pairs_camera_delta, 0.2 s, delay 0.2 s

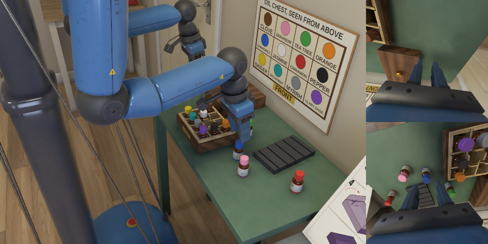R 158 27 903, 21 74 64, -38 -54 75, 42. L 51 -185 1174, 21 74 64, -39 -54 75, 25. Base. Camera 657, -1 -81 -59

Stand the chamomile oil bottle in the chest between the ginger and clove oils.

R: position x=+1 y=+21 z=+14 rotation rx=+0.0 ry=+0.0 rz=-0.1 | L: position x=+0 y=+0 z=+0 | base forward=+0 left=+0 turn_left=+0.0
